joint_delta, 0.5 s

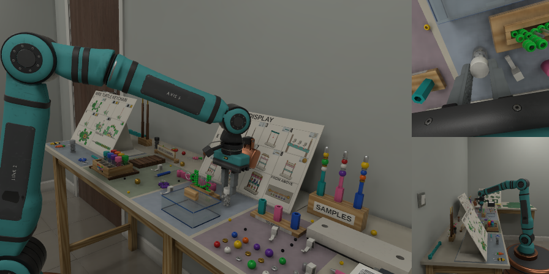R joints 33 5 105 0 70 -32, 585 -343 858, 0 0 -100, 2 100 0, 24. Base. Camera -104 -912 1233, 69 68 -23, 71 -70 5

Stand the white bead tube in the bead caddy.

R494489454500557506476 B500500500
